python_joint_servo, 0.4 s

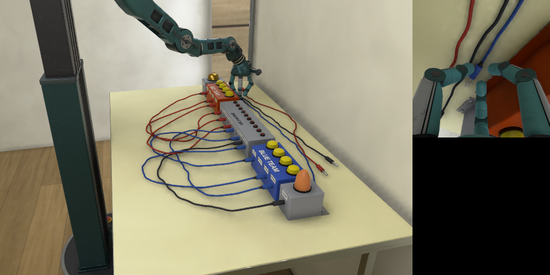R joints -30 41 43 -17 -47 -153, 588 269 812, 0 0 -100, -98 -18 0, 27, tips 0 -22 153, 18 11 152, -19 11 152. Torso joints 704. Base. Camera 123 -1321 1417, 17 88 -45, 98 -19 -1
arm.servo_j([-0.528, 0.714, 0.756, -0.301, -0.822, -2.666])
arm.gripper.move(0.027)
arm.move_thumb(0.000, -0.022, 0.153)
arm.move_index(0.018, 0.011, 0.152)
arm.move_middle(-0.019, 0.011, 0.152)
torso.move(0.704)
base.move(0.000, 0.000, 0.000)

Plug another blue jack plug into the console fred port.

arm.servo_j([-0.530, 0.745, 0.630, -0.336, -0.733, -2.618])
arm.move_thumb(0.000, -0.022, 0.152)
arm.move_middle(-0.018, 0.011, 0.152)
